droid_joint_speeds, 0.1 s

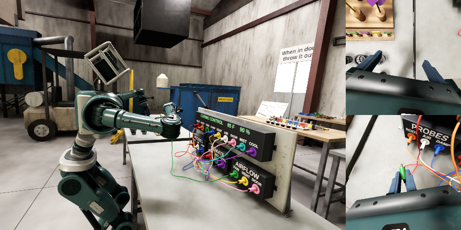R joints 82 32 -77 109 67 -76 40, 499 -27 172, 41 31 -85, 60 -80 0, 14. L joints -29 89 47 121 92 -85 16, 396 386 223, 36 -9 -93, -25 -97 0, 110. Torso joints 335. Base. Camera 77 -1038 469, 35 92 -16, 94 -35 5

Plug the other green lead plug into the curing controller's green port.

[0.22, 0.18, 0.15, -0.10, -0.06, -0.55, 0.81, 1.00, 0.00, 0.02, 0.00, -0.01, 0.01, 0.01, 0.00, 0.00, -0.002, 0.000, 0.000, 0.00]
